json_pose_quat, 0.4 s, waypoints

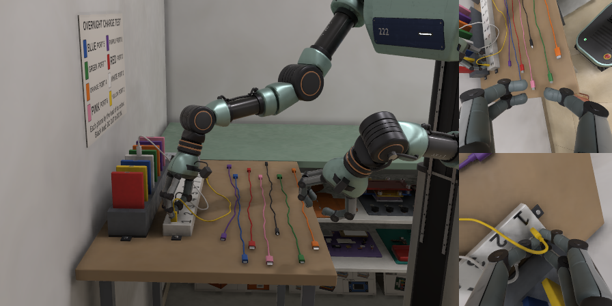R 661 -172 915, 33 11 -94, 84 42 35, 0, tips 0 -2 142, 12 14 147, -12 -3 143. L 446 123 996, 14 -61 -78, -61 57 -55, 22, tips 0 20 129, 12 -19 130, -12 -19 131. Base. Camera 1047 945 1398, -42 -87 -27, -90 43 1
{"right": {"position": [0.661, -0.172, 0.915], "rotation": [0.112, 0.519, 0.836, 0.138], "gripper": 0.000, "thumb": [0.000, -0.002, 0.142], "index": [0.012, 0.014, 0.147], "middle": [-0.012, -0.003, 0.143]}, "left": {"position": [0.446, 0.123, 0.996], "rotation": [0.044, 0.330, -0.884, 0.327], "gripper": 0.022, "thumb": [0.000, 0.020, 0.129], "index": [0.012, -0.019, 0.130], "middle": [-0.012, -0.019, 0.131]}, "base": [0.000, 0.000, 0.000]}

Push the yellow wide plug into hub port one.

{"right": {"position": [0.660, -0.171, 0.914], "rotation": [0.111, 0.519, 0.836, 0.136], "gripper": 0.022, "thumb": [0.000, -0.021, 0.145], "index": [0.012, 0.019, 0.146], "middle": [-0.012, 0.017, 0.146]}}
